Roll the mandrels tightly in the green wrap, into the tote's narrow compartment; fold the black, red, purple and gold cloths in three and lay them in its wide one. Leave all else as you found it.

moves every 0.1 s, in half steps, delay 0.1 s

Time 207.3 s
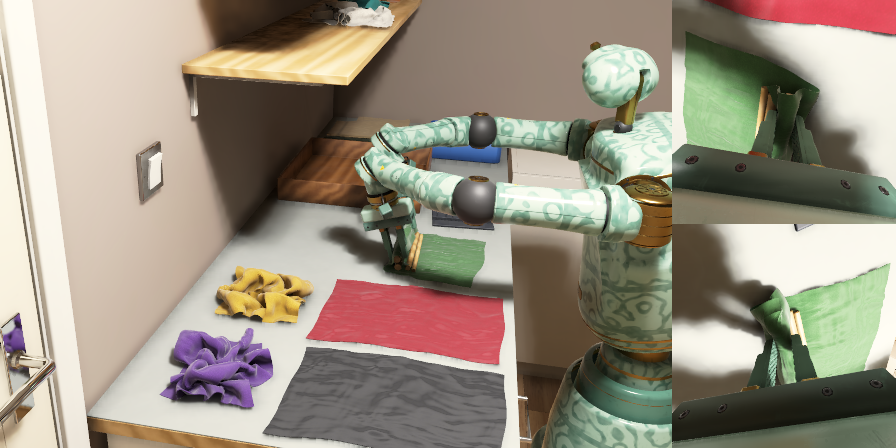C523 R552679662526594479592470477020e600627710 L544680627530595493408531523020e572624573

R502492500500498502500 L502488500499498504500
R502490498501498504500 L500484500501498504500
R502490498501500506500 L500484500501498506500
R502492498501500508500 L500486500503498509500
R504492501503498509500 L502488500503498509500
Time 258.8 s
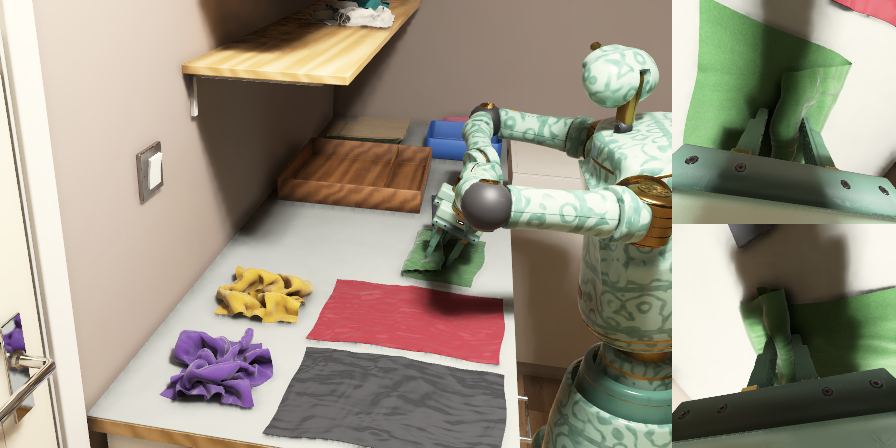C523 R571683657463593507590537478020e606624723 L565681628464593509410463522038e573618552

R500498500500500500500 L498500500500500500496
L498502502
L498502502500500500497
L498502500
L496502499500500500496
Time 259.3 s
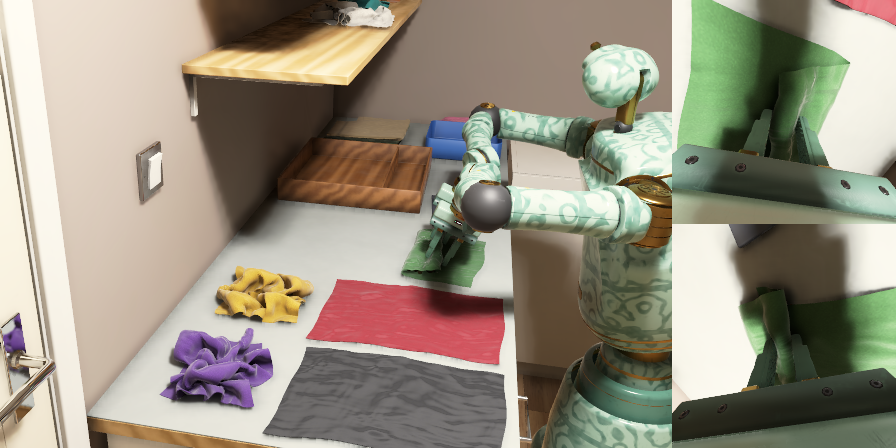C523 R571683657464593507590537478020e606624723 L565682628464593509410462522031e573619552

hold
L498500502500500500496
L498500502
L498502500
hold
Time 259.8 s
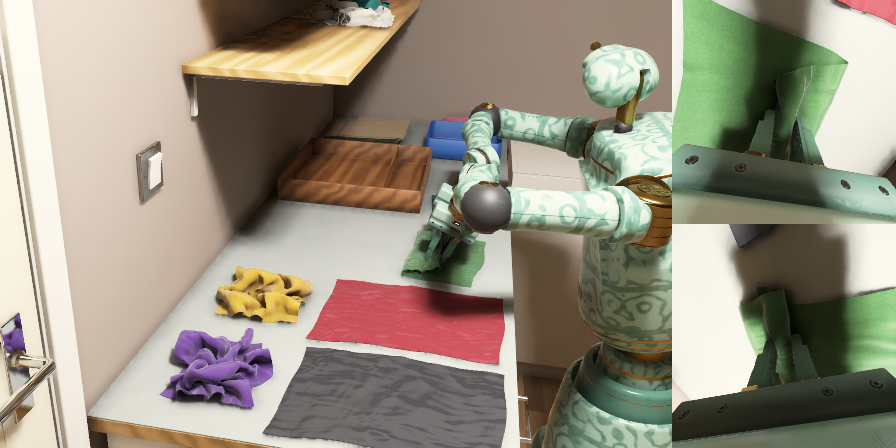C523 R571683657464593507590537478020e606624723 L563682629463593509410462522024e573619552

hold
L500500500
L500500500500500500496
hold
R500498500502502500500 L502500498500500500495
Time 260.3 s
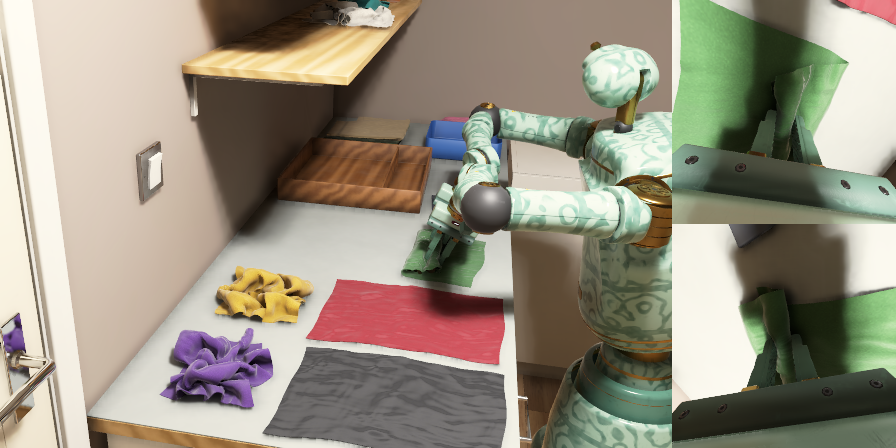C523 R571683657464593507590537478020e606624723 L563682629463593509410462522021e573619552

R500500500 L502498498
R500500500502502502500
R500500500502502502500
R500498500
hold
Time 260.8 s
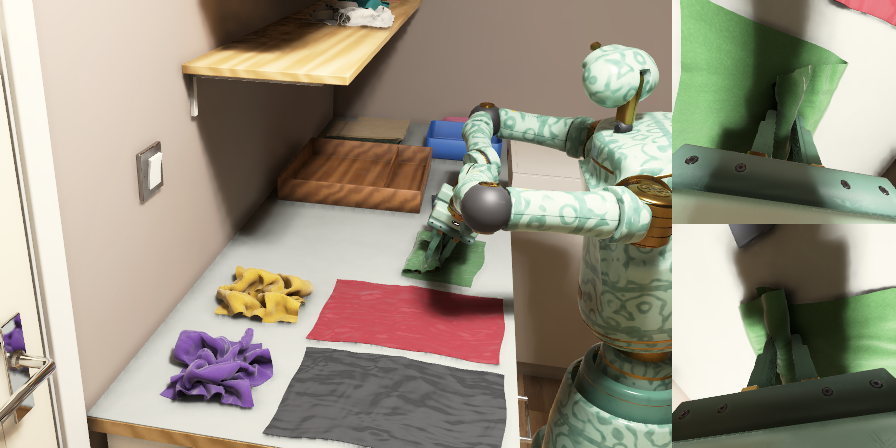C523 R571683657463593509590538478020e606624722 L563682629463592509410462521021e573619552

hold
hold
hold
R498498502 L498498500
L496498501
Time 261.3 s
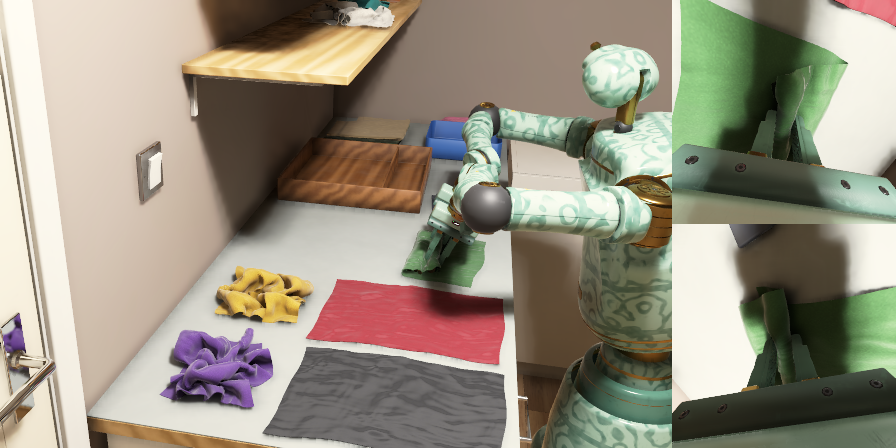C523 R571683657464593509590537478020e605624722 L563682628463592509410462521021e573619552

R496500501 L496500501
R493500503 L494500501
R493498503 L491500503
R493498503 L491500503
R493500503 L492498501
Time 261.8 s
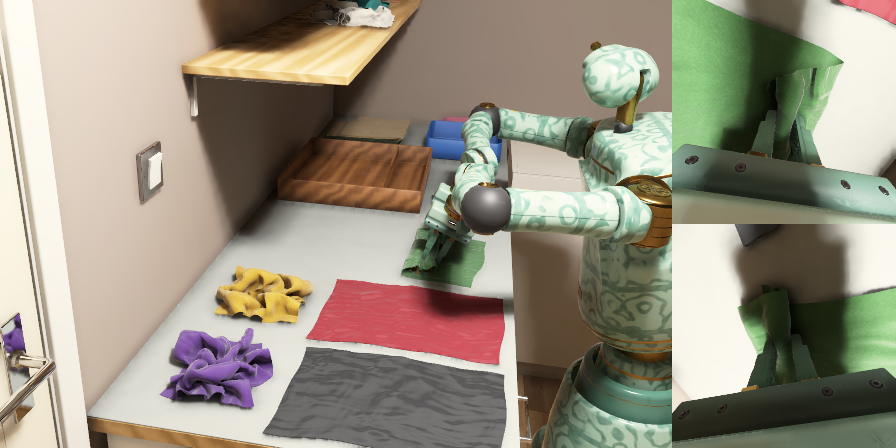C523 R569683657463593509590538478020e606624722 L561682629463593509410462522021e573620552

R494500501 L492498501
R496500501 L494500501
R496500501 L496500501
hold
L498500500
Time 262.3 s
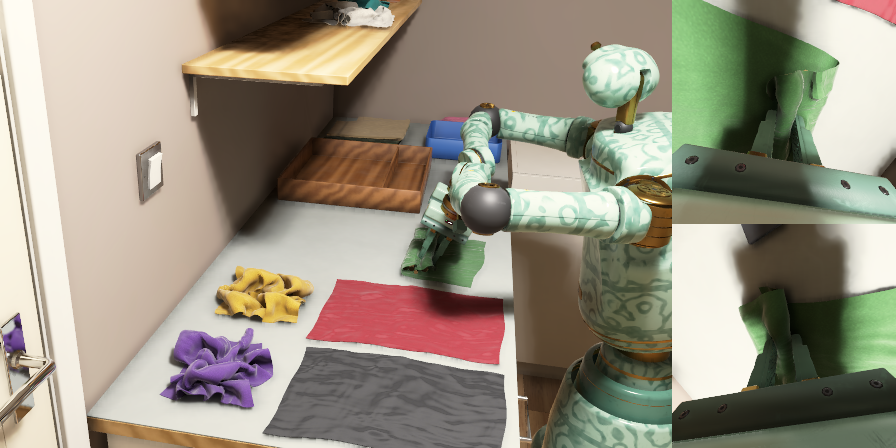C523 R568683658463593509590538478020e606624722 L559682629463593509410462522021e573620553

hold
hold
hold
L498498500
R498500502 L496498501
L494500501
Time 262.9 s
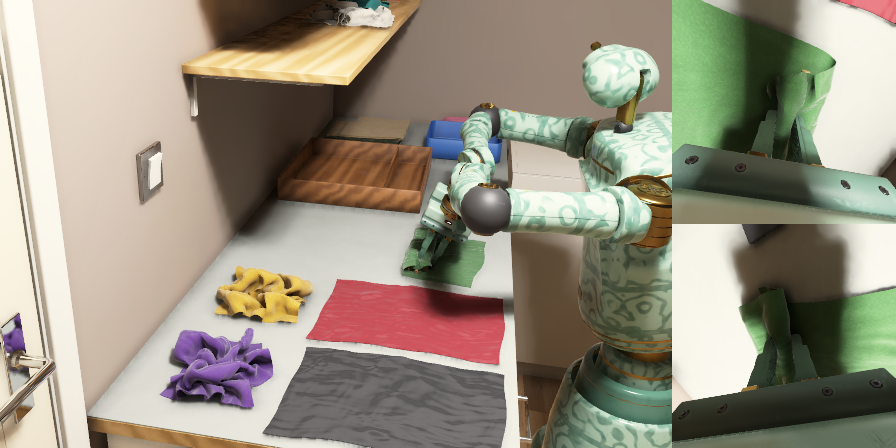C523 R568683658463593509590538478020e606624722 L559682629464593509410462522021e573620553

R496500501 L491500503
R496500501 L491498503
R496500501 L491498503500498500500
L492500501
R498502502 L492500501
